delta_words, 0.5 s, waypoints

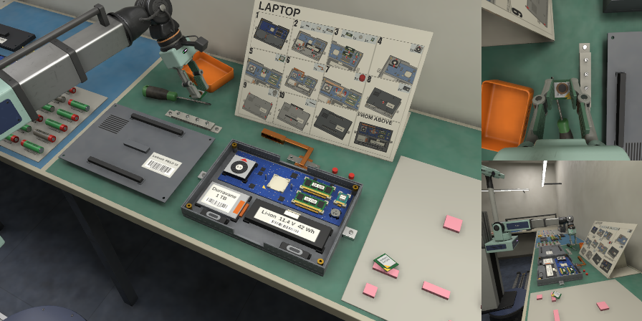R -154 753 944, 37 91 -20, -48 0 -88, 26. Base. Camera 820, -4 74 67, 100 6 0

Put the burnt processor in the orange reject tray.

R right 5 down 6 away 140 tipaway 0 close 5 B500500500
